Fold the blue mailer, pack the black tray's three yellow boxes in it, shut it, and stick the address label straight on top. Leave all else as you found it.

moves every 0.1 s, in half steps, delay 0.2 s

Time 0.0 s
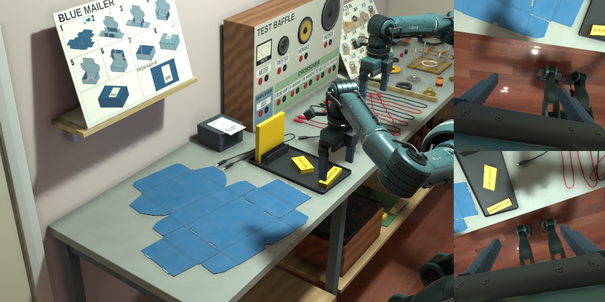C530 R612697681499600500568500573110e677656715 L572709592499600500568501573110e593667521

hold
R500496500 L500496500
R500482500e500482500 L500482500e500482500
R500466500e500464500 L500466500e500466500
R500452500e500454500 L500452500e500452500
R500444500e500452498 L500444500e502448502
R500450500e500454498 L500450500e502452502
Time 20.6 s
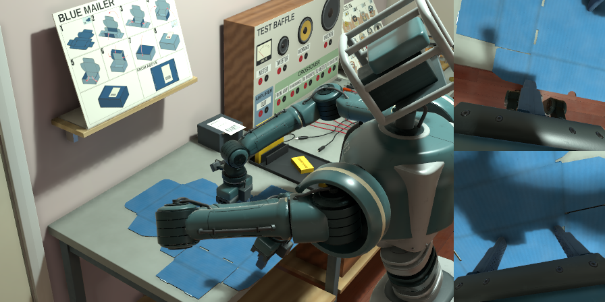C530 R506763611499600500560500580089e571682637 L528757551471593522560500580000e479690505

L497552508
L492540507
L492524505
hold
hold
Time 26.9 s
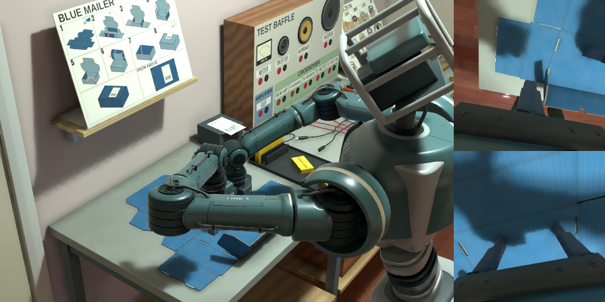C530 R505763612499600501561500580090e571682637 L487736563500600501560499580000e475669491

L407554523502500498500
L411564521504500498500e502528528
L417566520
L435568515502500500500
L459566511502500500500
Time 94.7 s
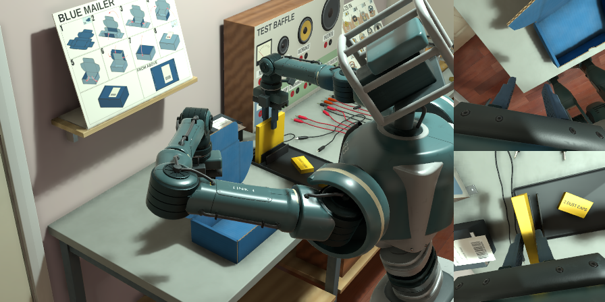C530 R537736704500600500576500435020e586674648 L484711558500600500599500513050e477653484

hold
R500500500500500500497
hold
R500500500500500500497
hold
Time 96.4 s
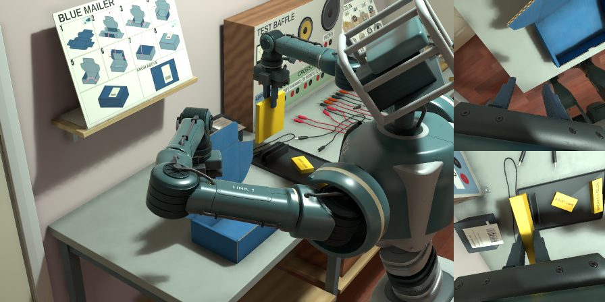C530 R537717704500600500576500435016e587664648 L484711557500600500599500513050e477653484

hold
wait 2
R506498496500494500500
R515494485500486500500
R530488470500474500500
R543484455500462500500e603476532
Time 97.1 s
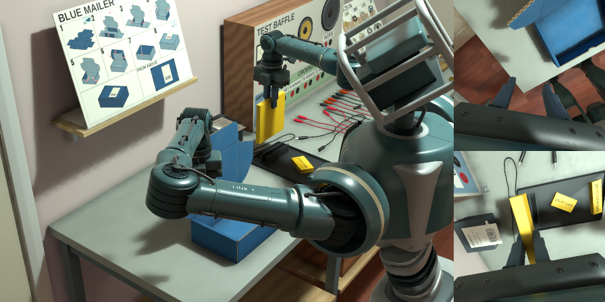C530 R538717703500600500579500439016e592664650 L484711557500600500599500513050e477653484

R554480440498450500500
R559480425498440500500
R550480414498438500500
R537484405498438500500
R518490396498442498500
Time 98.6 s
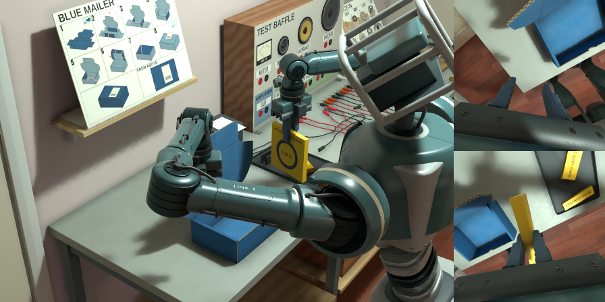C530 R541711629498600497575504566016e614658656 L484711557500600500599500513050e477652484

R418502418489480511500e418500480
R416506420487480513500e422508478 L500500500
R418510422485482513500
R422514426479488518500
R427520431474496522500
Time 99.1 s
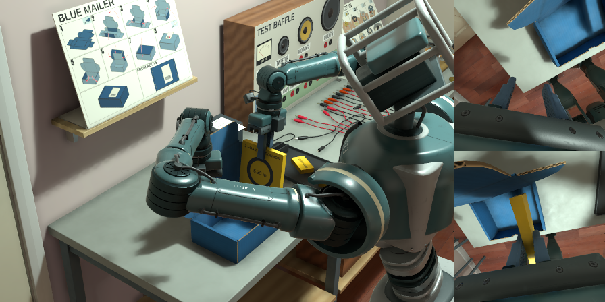C530 R521712610490599486562517577016e594658651 L484711557500600500599500513050e477652484

R437526441472500524500
R446532450472502522500
R466542468475502518500e502546504
R485552485479500516500e517544509
R498558498481500513500
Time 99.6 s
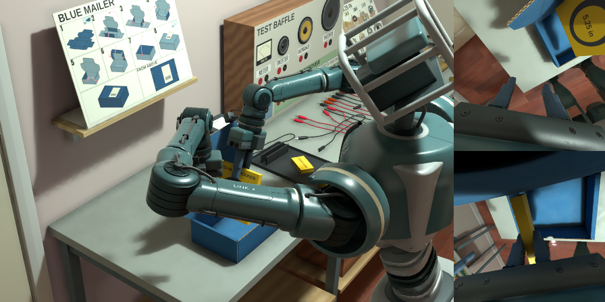C530 R506719596473589464555545571016e588670649 L484711557500600500599500513050e477652484

R500558502483502513500
R500550502483502513500
R502544502483500513500
R504538504483500513500
R504538506485500513500
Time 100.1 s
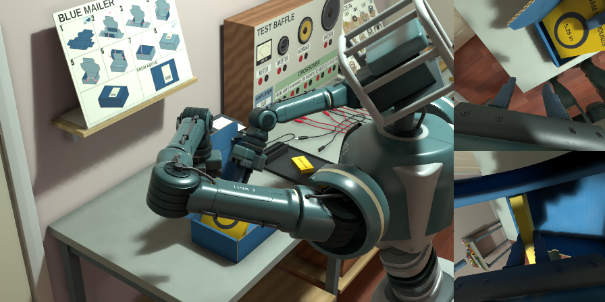C530 R506733596463579451548561562016e595682651 L484711558500600500599500513050e478652484

R504536506485500513500
R502536506483500511500
R502530504485500511500
R502524502489500509515
R498508498
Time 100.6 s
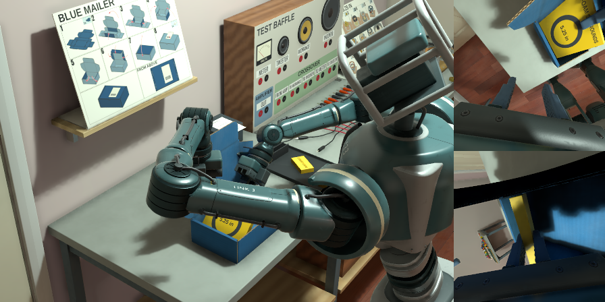C530 R507742597455567441541574553016e602694651 L484711558500600500599500513050e478652484

R496496494500500500529
R493488490502500498500
R493488490502500498525
R493486490
R495488492500500500519
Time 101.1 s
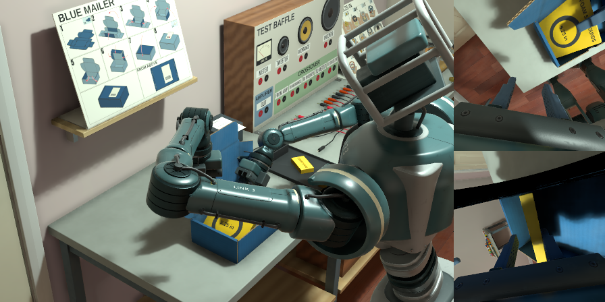C530 R506742596454566440540576552051e602695651 L484711557500600500599500513050e477652484

R498498498504500496500e490482501
R502512506511500491500e488480501
R509528511519500487500e482478499
R513542515525500482500
R513544517527500480500
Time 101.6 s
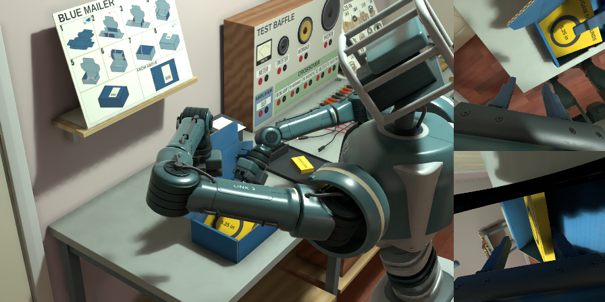C530 R506743596458572445544569557070e599691651 L484711557500600500599500513050e477652484

R513548517527500480500
R511550517527500480500
R511548517527500480500
R513536517525500482500
R513524519521500486500
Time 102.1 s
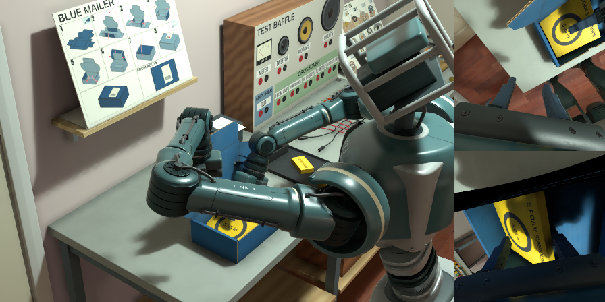C530 R510757600474590466555543571070e591687648 L484711557500600500599500513050e477652484

R513514519515500489500
R511508515511500491500
R507506510
hold
R502502502
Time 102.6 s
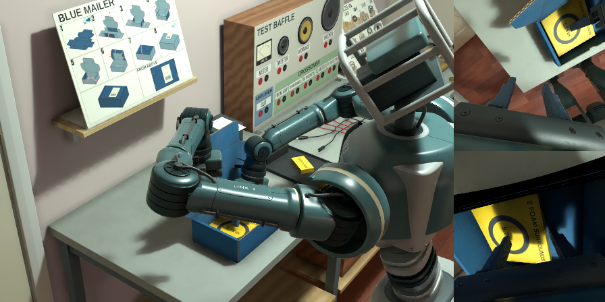C530 R512759604481595476558531575070e587685647 L484711557500600500599500513050e477652484

hold
R500500500500500500500
R502486500504500498500
R502468502508500493500e488470499
R502442504511500491500e484450499
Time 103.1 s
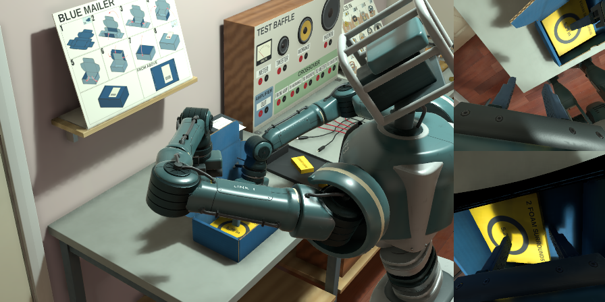C530 R512758604482595477559530575070e587684647 L484711558500600500599500513050e477652484

R505424508513500489497
R513410513517498487500
R522406524519500485500
R542428547517510487500
R561462570513518489500
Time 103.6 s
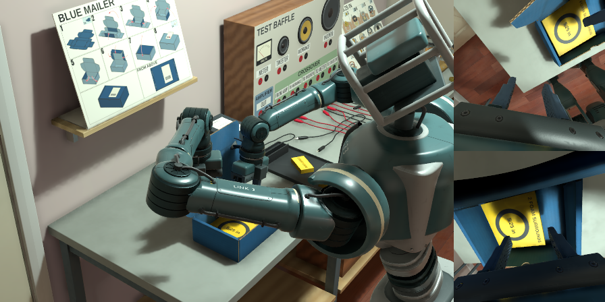C530 R515739607492599489561513578067e585670647 L484711557500600500599500513050e477652484

R575488585509522491500e573480533
R575498587507522491497e576486530
R571502591506520494500e580490526
R567506593504520494500
R559508598502520496500
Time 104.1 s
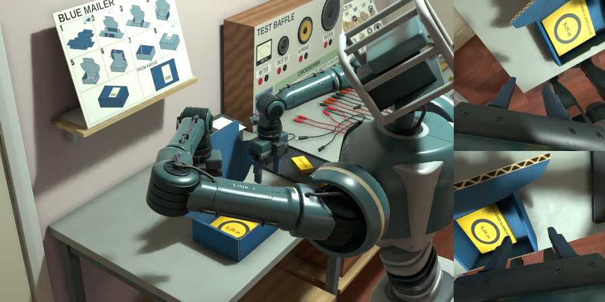C530 R533734627498600499574502567064e602665654 L484711557500600500599500513050e477652484

R553508598502520498500
R549508599502520500500
R546508599500520500500
R544508603500520500500e550504502
R544510601500520500500e540502501
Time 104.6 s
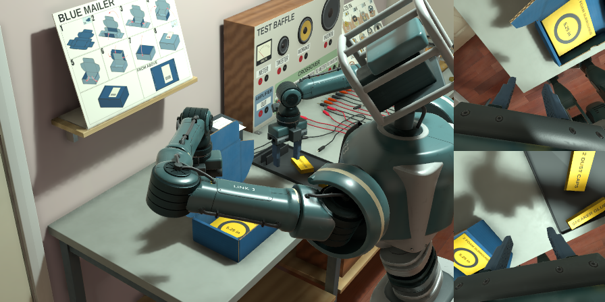C530 R547736653500600500585500552064e621667657 L484711557500600500599500513050e477652484

R544516601502522500500e534504499 Le500502502
R544524599502522500500e528508498
R539542587500518500500
R531556570500514500500
R524558548500510500500
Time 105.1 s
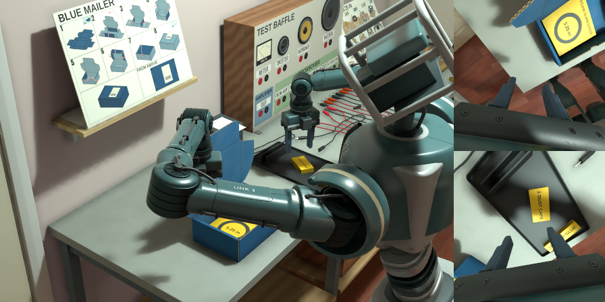C530 R559741678500600500593500536064e629669657 L484711558500600500599500513050e478653484

R512542529502506500500
R505522512
hold
R500500500
hold
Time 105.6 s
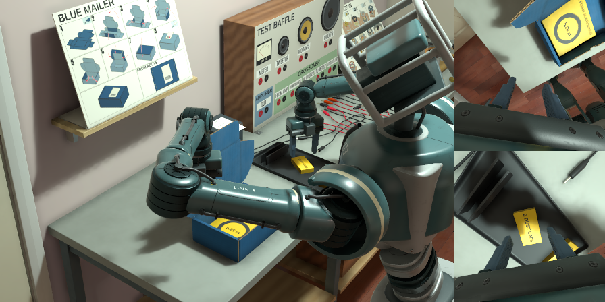C530 R563751685500600500595500531064e628673657 L484711557500600500599500513050e478652484

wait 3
R502496498
hold
R502498498
hold
hold
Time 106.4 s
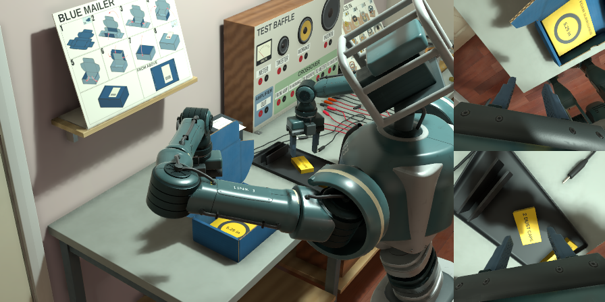C530 R563750685500600500595500531064e629673657 L484711558500600500599500513050e477653484

R498512500500500500503
R496524500
R496540500
R498548500
R498544500
R500532500
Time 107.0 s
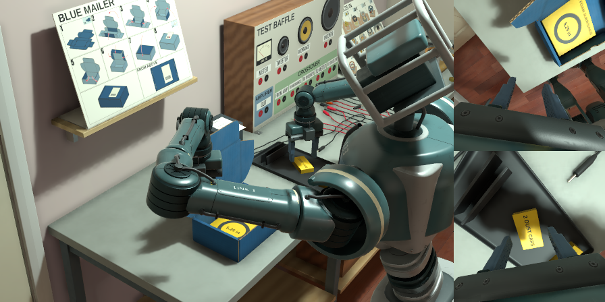C530 R562757685500600500595500531067e626675657 L484711558500600500599500513050e477652484

R500516500
R500506500
hold
R500500500500500500497
hold
R500500500500500500497
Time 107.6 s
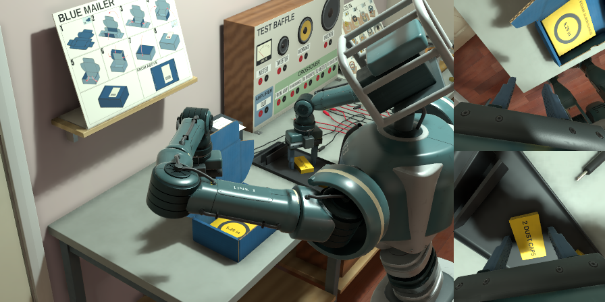C530 R562762685500600500595500531066e625677657 L484711558500600500599500513050e478652484

R500500500500500500497
R500500500500500500497
R500500500500500500497
R500500500500500500497
R500500500500500500497
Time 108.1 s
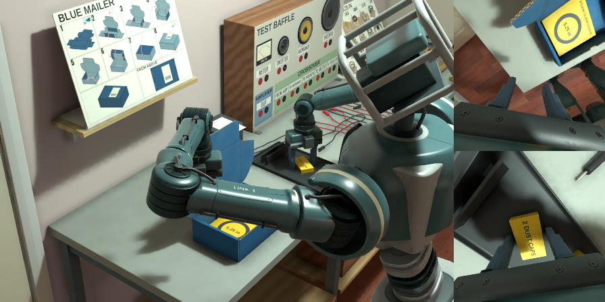C530 R562762685500600500595500531058e625677657 L484711557500600500599500513050e477652484

R500500500500500500497
R500500500500500500497
R500500500500500500497
R500500500500500500497
R500500500500500500497
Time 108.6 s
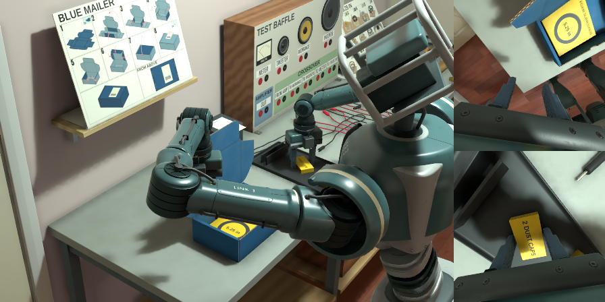C530 R562762685500600500595500531051e625677657 L484711557500600500599500513050e477652484

R500500500500500500497
R500500500500500500497
R500500500500500500497
hold
R500500500500500500497
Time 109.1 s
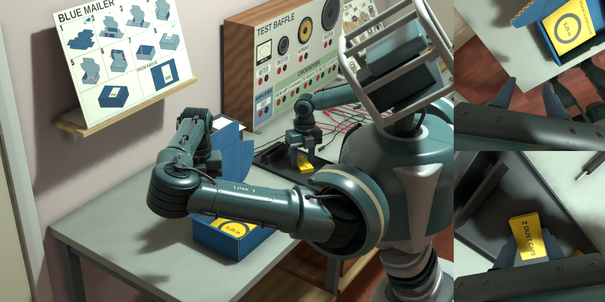C530 R562762685500600500595500531045e625677657 L484711557500600500599500513050e477652484

hold
R500500500500500500497
R500498500
R500488500e502490500
R500476500e506482500
R500458500
R500448500
R498450500
R500464500
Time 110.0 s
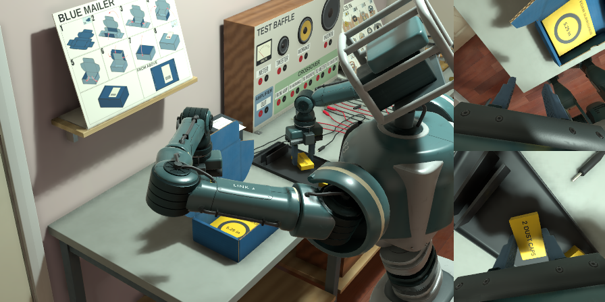C530 R562754685500600500595500531045e627674657 L484711557500600500599500513050e477652484

R500482500
R500494500
hold
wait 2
R497488492500496500500
R493470481500490500500
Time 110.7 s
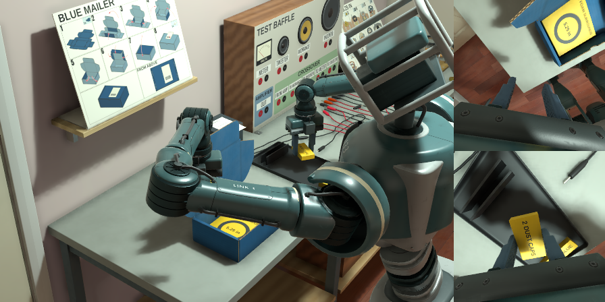C530 R562749685500600500595500531045e628672657 L484711557500600500599500513050e477652484

R485448461500482500500
R480438441500476500500
R468446422500474500500e492478501
R461464409498476500500e480480499
R457482403498478500500
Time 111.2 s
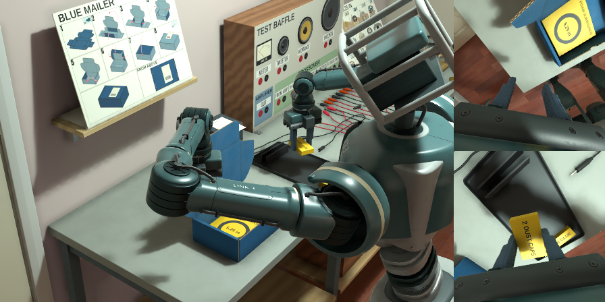C530 R557737673500600501589500546045e629668657 L484711557500600500599500513050e477651484

R454492399500480500500
R452492399500480500500
R454498401500480498500
R452498399498480498500
R452498399498480500500e431488491
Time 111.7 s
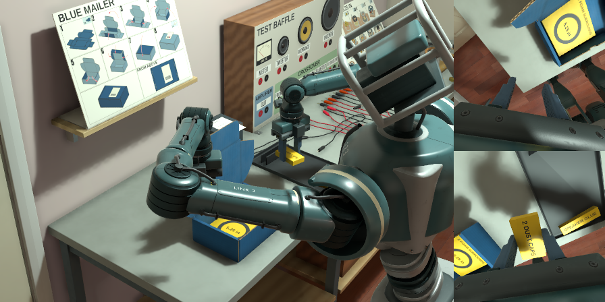C530 R545734648500600501579500562045e618666657 L484711558500600500599500513050e478653484

R449498404500482500500
R443500408500486500500
R437506410500490500500
R433506415500492502500
R429508415500492502500
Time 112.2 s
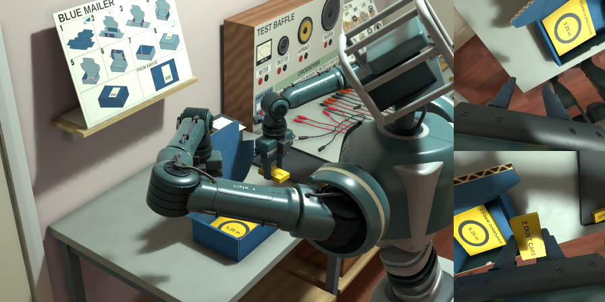C530 R529735621501600500568499573045e597665653 L484711557500600500599500513050e477652484

R427508415500492500500e408504451
R427508415500492500500e412504444
R430510417500492500500e415508438
R434524423498492502500e429518441
R441540432498494502500
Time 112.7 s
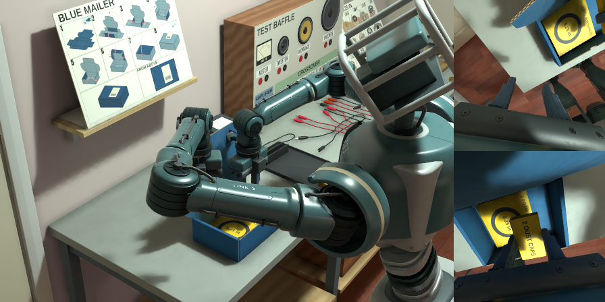C530 R512737601501600500564499577045e574667640 L484711557500600500599500513050e477652484

R460562453500496502500
R478576472
R489572489
R494556494
R498540498
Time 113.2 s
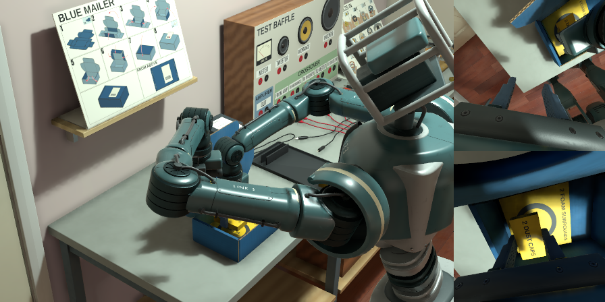C530 R502752590500600500561500579045e563677629 L484711558500600500599500513050e477652484

R500528500
R500516500
hold
hold
hold
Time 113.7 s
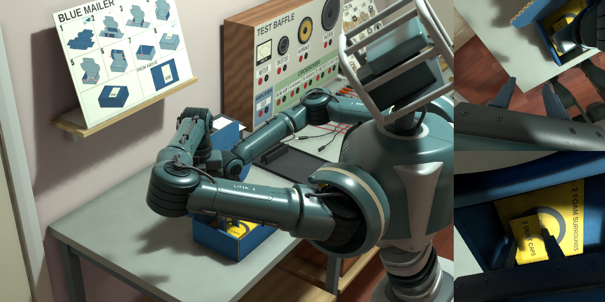C530 R502758590500600500561500579045e562681628 L484711557500600500599500513050e477652484

R500500500
hold
hold
hold
R500500500500500500514
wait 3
R500494500
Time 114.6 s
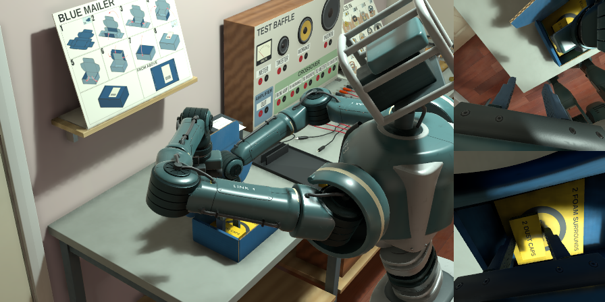C530 R502758590500600500561500579059e562681628 L484711557500600500599500513050e477652484

R500482502
R500458502
R500428500
R506410506500502500497
R522410522500508500500e524446530 Le500500498
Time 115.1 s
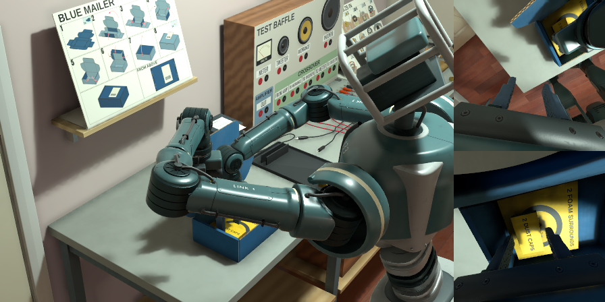C530 R502747590500600500561500579058e563676629 L484711558500600500599500513050e477652484

R541430543500516498497e539452543
R559458562500524498500
R570482575500528500497
R574496581500530500500
R574498581500530498497
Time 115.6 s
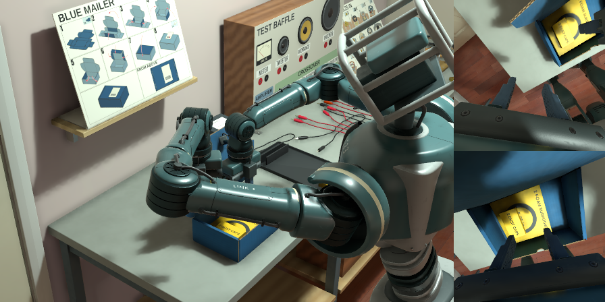C530 R513734602499600500573500569049e576667641 L484711557500600500599500513050e477652484

R576498579500530498500e590494549
R574498577500528498497e591488541
R574498579500530500500
R574498579500532500497
R574500577500536498500
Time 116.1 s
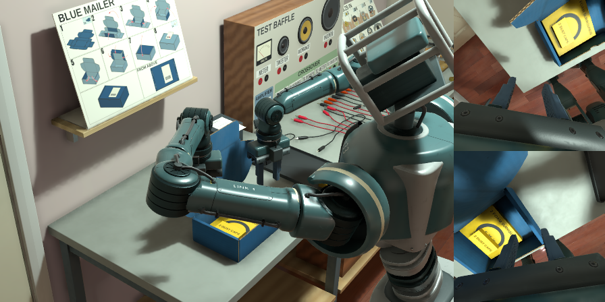C530 R535734624499600500590501544040e600665654 L484711557500600500599500513050e477652484

R574504573500540498497
R576506573500544498500
R578508574502548500500e594502503
R576508577502548500500e592502497
R576508575500548500500e588504491
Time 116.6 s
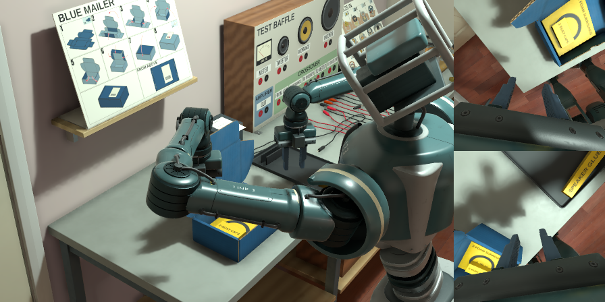C530 R555735643500600500600500507038e626667657 L484711558500600500599500513050e477652484

R578510574500548498500
R576512573500548498500
R569516567500548498500
R563526561500544500500
R560546554502538500500
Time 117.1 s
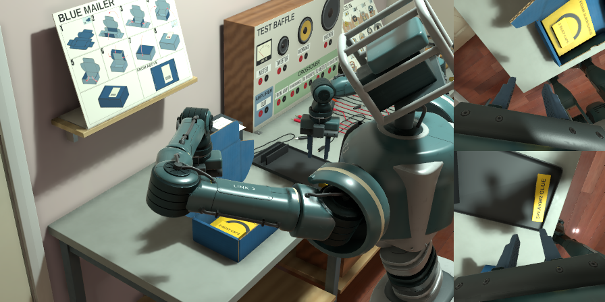C530 R575738662500600499593500464038e646669653 L484711557500600500599500513050e477652484

R551556542502530500500
R536550527500520500500
R519532515500512500500
R508514505
hold
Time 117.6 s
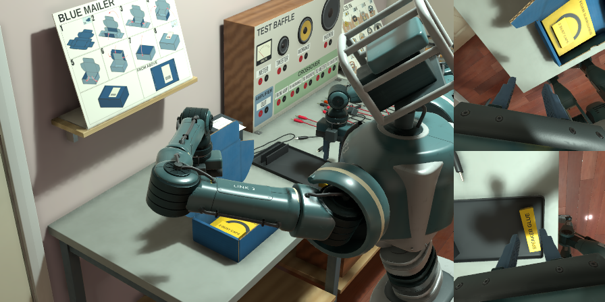C530 R585749670500600500585500447038e654672651 L484711558500600500599500513050e477652484

R500500500
hold
R498506498
R500516500
R500528500
R498542500
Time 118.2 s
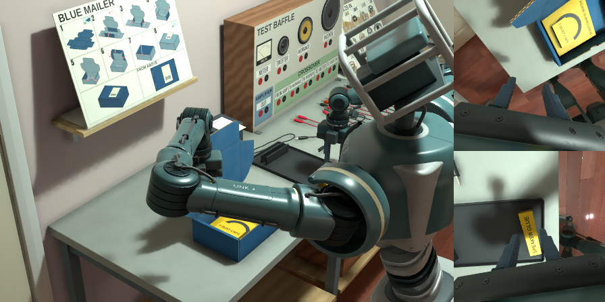C530 R585751670500600500584500446038e653672651 L484711557500600500599500513050e477652484

R498546500
R500540502
R500528500
R500514500
hold
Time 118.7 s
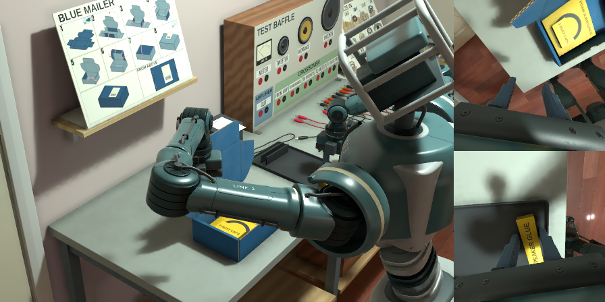C530 R585760670500600500584500447038e650674652 L484711558500600500599500513050e477652484

hold
R500500500500502500497
hold
R500500500500500500497
R500498500500500500497
R500500500500500500497
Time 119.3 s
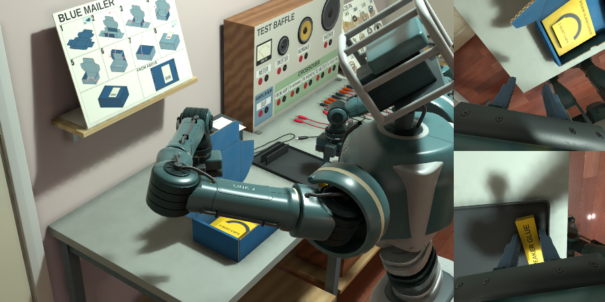C530 R585761670500600500584500446031e650674652 L484711557500600500599500513050e477652484

R500500500500500500497
R500500500500500500497
hold
R500496500500500500497
R500486500
R500470500500500500497
R498452500
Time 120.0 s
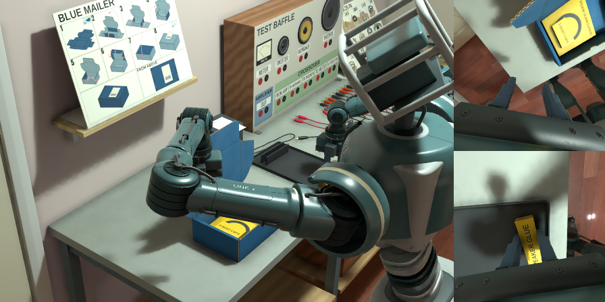C530 R585760670500600500584500446029e651674652 L484711558500600500599500513050e477652484

R498446500
R500454500
R502472500
R500486500
hold
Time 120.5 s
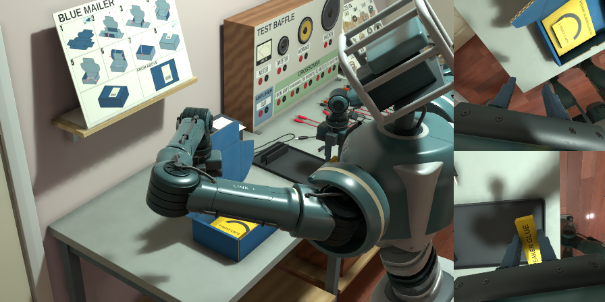C530 R585749670500600500584500446029e654672650 L484711557500600500599500513050e477652484

hold
hold
hold
R496494496500494500500
R489484493500486500500e494490504
R477468488500472500500
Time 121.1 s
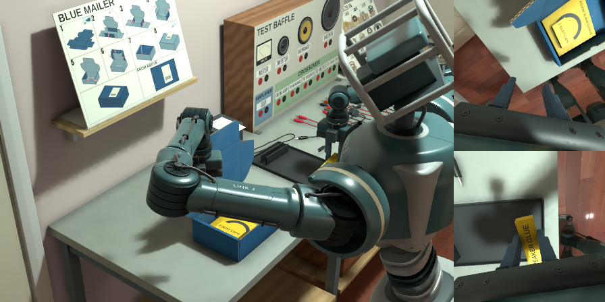C530 R585748670500600500585500447029e654672651 L484711558500600500599500513050e477652484

R467454482500460500500
R451450466500448500500
R438454450500442500500
R427466433500440500500e439484517
R424482425500446500500e425482518
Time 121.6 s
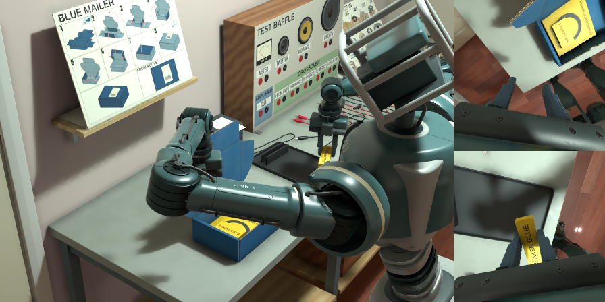C530 R574737663500600500598500482029e647669653 L484711557500600500599500513050e477652484

R422490422500448500500
R422494418498450500500
R422496418498450500500
R422498418498450500500
R420498422500450500500
